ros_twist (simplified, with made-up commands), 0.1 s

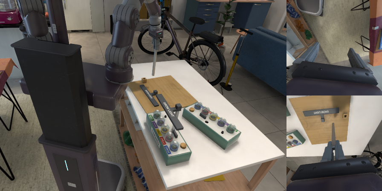R 508 -290 328, 12 -13 -98, 75 66 1, 12. L 337 463 295, 0 0 -100, 0 100 0, 94. Base. Camera -691 -436 803, 80 14 -58, 21 -97 6

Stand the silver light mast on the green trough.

right_twist: {linear: {x: -0.172, y: -0.203, z: 0.003}, angular: {x: 0.00, y: 0.00, z: 0.00}}
right_gripper: {position: 0.000}
left_twist: {linear: {x: 0.000, y: 0.000, z: 0.000}, angular: {x: 0.00, y: 0.00, z: 0.00}}
left_gripper: {position: 0.094}
cmd_vel: {linear: {x: 0.000, y: 0.000}, angular: {z: 0.00}}
